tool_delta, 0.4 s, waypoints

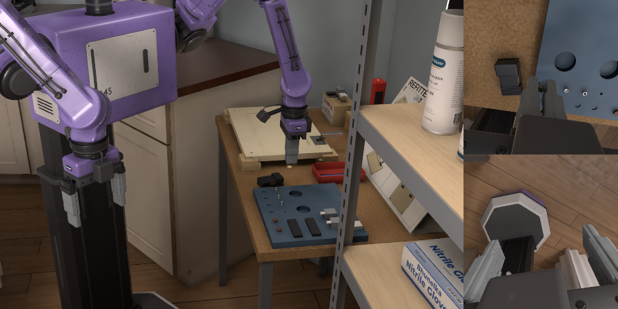R -258 568 915, 0 100 0, -67 0 -74, 94. L 165 661 1329, 0 100 -1, 15 -1 -99, 8. Base. Camera 1548, 0 44 90, 100 -1 0

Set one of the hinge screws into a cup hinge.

R500500500500500500500 L553336499501500500498 B500500500
